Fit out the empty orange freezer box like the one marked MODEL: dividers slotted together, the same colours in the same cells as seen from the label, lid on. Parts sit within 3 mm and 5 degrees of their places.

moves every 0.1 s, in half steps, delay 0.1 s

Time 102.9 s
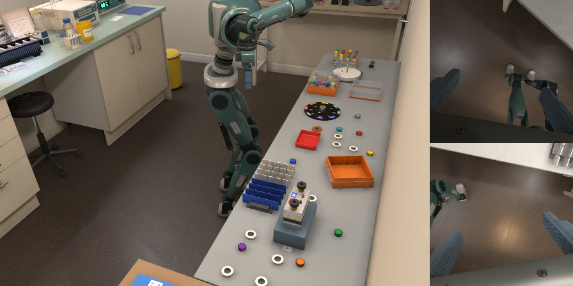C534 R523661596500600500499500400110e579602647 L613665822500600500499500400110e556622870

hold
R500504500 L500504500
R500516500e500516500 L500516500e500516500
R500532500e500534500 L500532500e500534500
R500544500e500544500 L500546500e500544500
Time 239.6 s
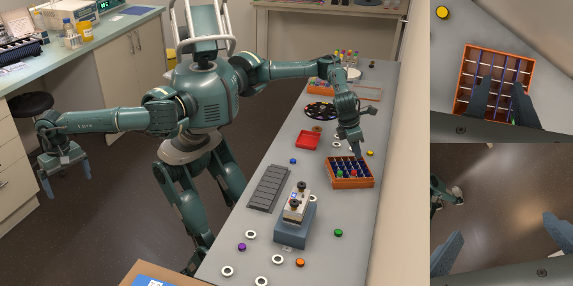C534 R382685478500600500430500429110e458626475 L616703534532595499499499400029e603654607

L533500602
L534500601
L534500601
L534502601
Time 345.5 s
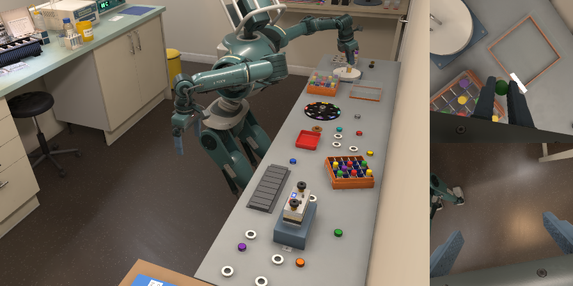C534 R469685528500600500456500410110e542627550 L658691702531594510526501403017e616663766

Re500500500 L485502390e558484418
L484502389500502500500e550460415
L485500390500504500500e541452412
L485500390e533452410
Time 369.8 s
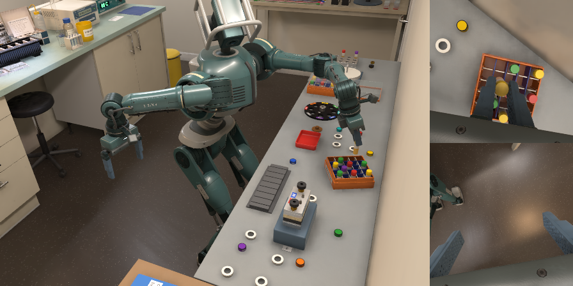C534 R420685499500600500441500420110e496627508 L617697539533594500500500400017e601655614

L500510500
hold
hold
hold
L500504500
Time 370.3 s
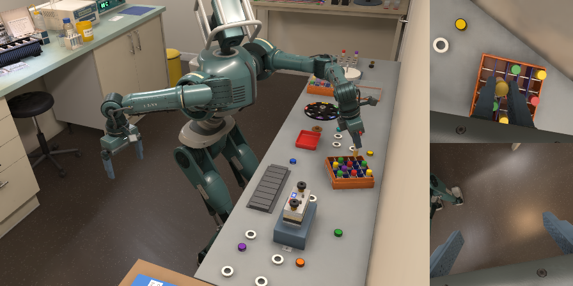C534 R420685499500600500441500420110e496627508 L617699539533594500500500400017e601656614

L501512499
L501526499
L500538500499500501500
L500548500
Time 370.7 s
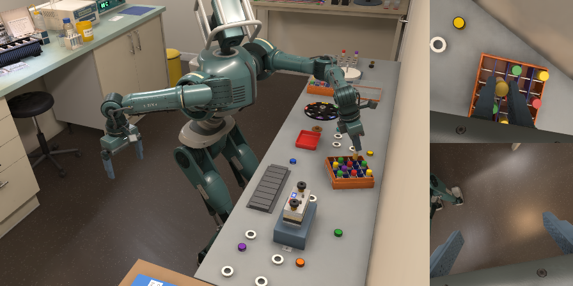C534 R420685499500600500441500420110e496627508 L617703539533595500500500400017e601658614

L501552501
L500548500
L500538500
L500526500
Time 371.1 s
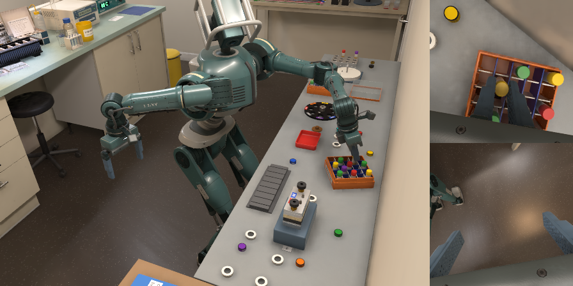C534 R420685499500600500441500420110e496627508 L617714539532595499500500400017e602664615

L500514500e500500497
L500506500
hold
hold
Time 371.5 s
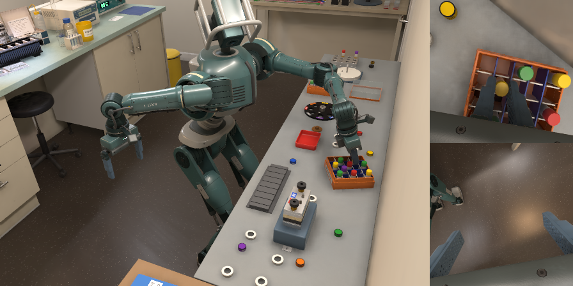C534 R420685499500600500441500420110e496627508 L617717539532595499500499400017e602665615

L500500500500500500510
L500500500500500500509
hold
hold
L500494500
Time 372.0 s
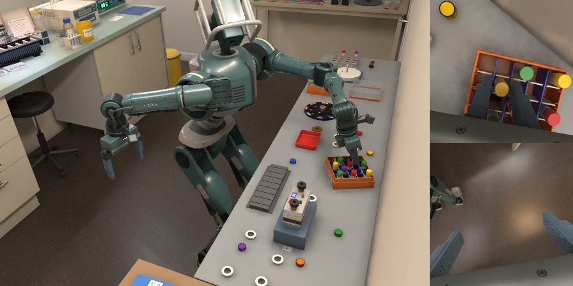C534 R420685499500600500441500420110e496627508 L617717539532595499500499400026e602665615

L500486500
L500472503
L502456507
L506450520
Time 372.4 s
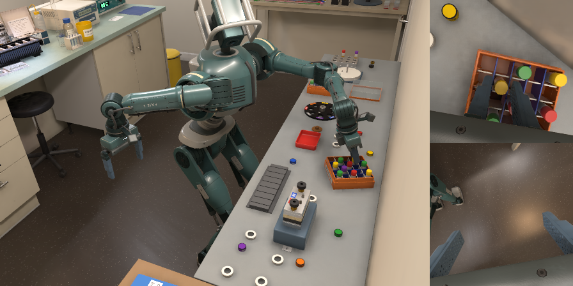C534 R420685499500600500441500420110e496627508 L617713539532595499500499400026e602663615

L513454539
L520468563500498500503
L528486584e548492575
L530496597501498501500e548498592
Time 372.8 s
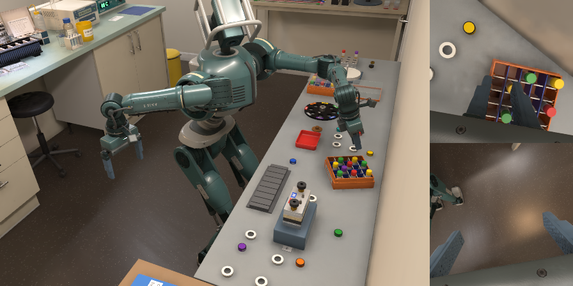C534 R420685499500600500441500420110e496627508 L620704548533595499500499400029e608659623

L530500600501498501500e541498594
L531500601501496501500
L531500601
L530500602500498500500
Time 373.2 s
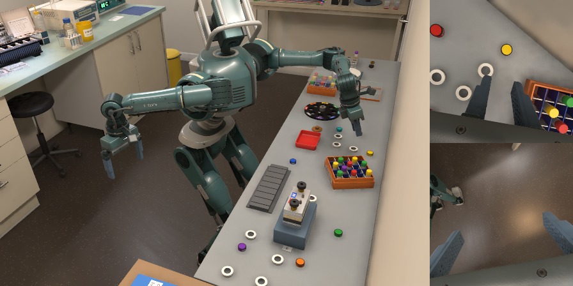C534 R420685499500600500441500420110e496627508 L627703569532595500502499400029e617659643

L530502602500496500500
L531500601
L531500601e497498599
L531500601501498501500
